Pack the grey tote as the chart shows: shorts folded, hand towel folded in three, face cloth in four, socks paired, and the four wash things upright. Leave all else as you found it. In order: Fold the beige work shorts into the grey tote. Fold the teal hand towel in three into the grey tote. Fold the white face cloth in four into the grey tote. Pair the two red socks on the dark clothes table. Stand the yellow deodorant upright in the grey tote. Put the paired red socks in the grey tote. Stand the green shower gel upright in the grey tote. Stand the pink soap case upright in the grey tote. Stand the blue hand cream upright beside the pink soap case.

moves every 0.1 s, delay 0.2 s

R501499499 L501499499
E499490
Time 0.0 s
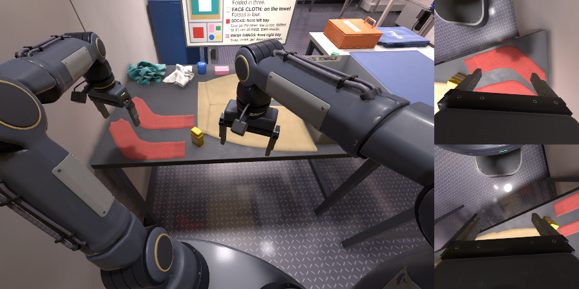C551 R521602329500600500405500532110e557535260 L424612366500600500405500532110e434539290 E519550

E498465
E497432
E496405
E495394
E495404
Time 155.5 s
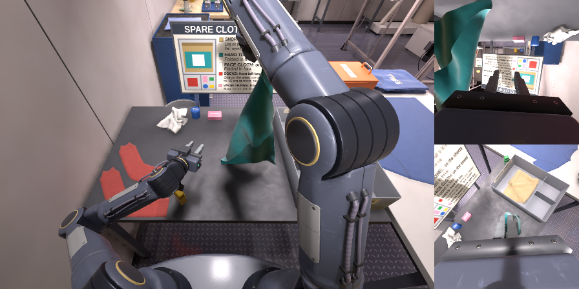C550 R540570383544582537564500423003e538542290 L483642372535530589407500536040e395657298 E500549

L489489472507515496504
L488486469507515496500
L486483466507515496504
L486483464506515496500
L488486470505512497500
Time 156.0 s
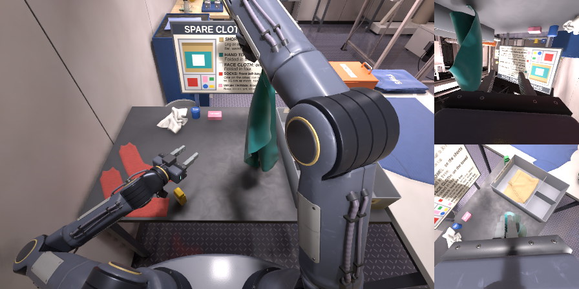C549 R540570383544582537564500423003e538542290 L478637359558517580419501559051e379652275 E500549

R500499498 L500499498500500500500 B500500500
hold
hold
hold
L501499499
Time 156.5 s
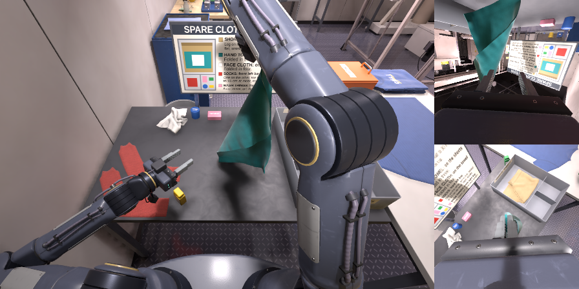C549 R540570383544582537564500423003e537542290 L475634352567511573426501567055e373643265 E500549

hold
hold
R498499499 B500499500
R496499499 B500497500
R495499499 L500500499 B500494500
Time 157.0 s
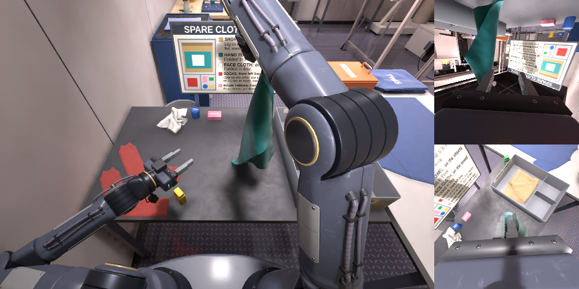C549 R540570383544582537564500423003e537542290 L476634352567511573426501568055e373643265 E500549

R496499498 B500493500
R494499498 B500491500
R491499498 B500489500
R489499499 B500488500
R489499499 B500487500
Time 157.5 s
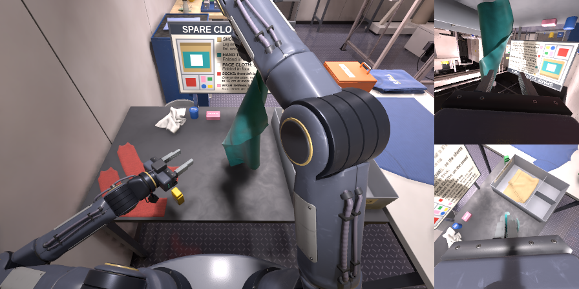C549 R537570383544582537564500423003e536543291 L476634352567511573426501568055e373643265 E500549

R487499499 B500486500
R488500499 B500486500
R486500499 B499485500
R486499498 B499484501
R486499498 B500483501
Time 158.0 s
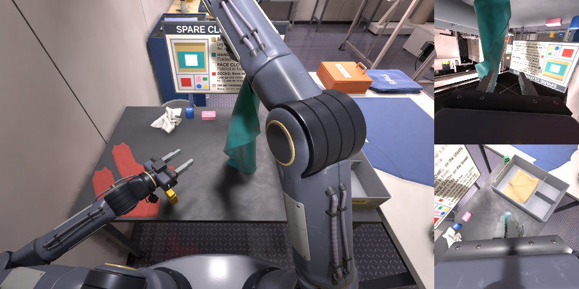C549 R530570384544582537564500423003e532545293 L476634352567511573426501567055e373643265 E500549

R485499499 B500483500
R486501500 B500484500
R487499499 B500485501
R485499498 B500485501
R488499499 B500486500
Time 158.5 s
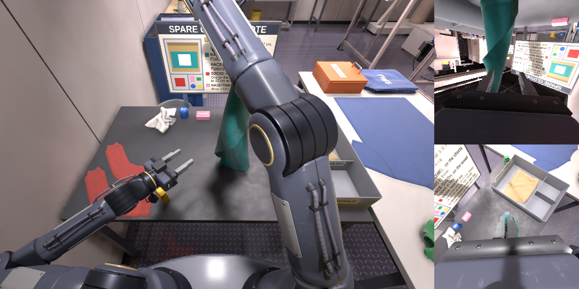C549 R521570384544582537564500423003e527549295 L476634352567511573426501567055e373643265 E500549

R489500499 B500486500
R490500499 B499487500
R492499498 B499489500
R492499498 B500491500
R494499499 B500493500
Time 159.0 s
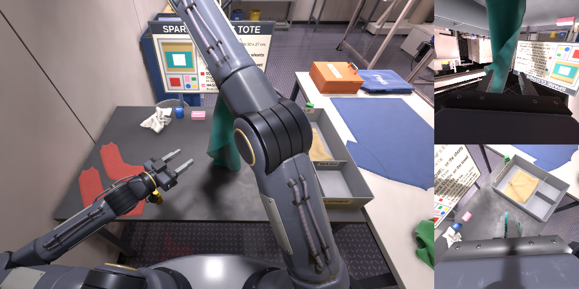C550 R514570384544582537564500423003e522553299 L476634352567511573426501567055e373643265 E500549

R496500499 B500495500
R498499498 B500496500
R499499498
hold
hold
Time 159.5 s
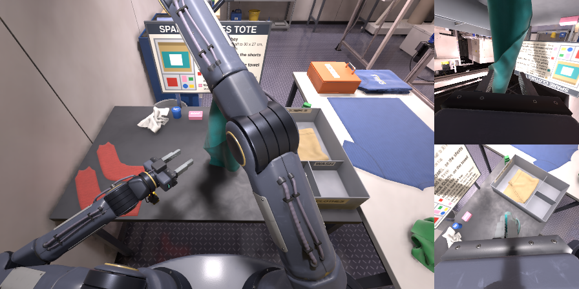C549 R510570384544582537564500423003e520556301 L476634352567511573426501567055e373643265 E500549

hold
hold
hold
hold
hold
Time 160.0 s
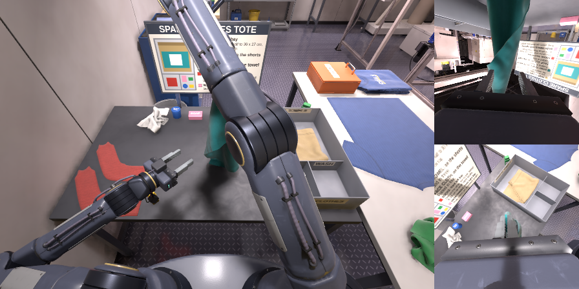C549 R510570384544582537564500423003e520557302 L476634352567511573426501567055e373643265 E500549

hold
hold
hold
hold
hold
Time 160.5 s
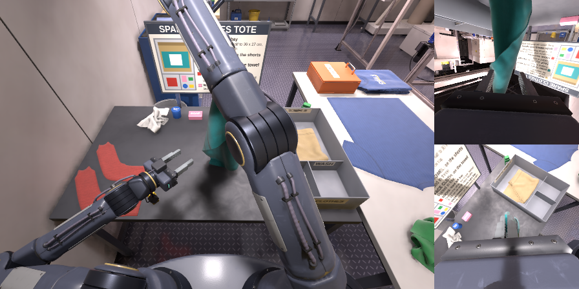C549 R510570384544582537564500423003e520557302 L476634352567511573426501568055e373643265 E500549

hold
hold
hold
hold
hold
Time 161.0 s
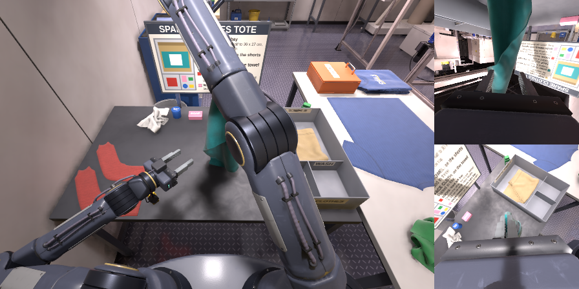C549 R510570384544582537564500423003e520557302 L476634352567511573426501567055e373643265 E500549

hold
hold
hold
hold
hold
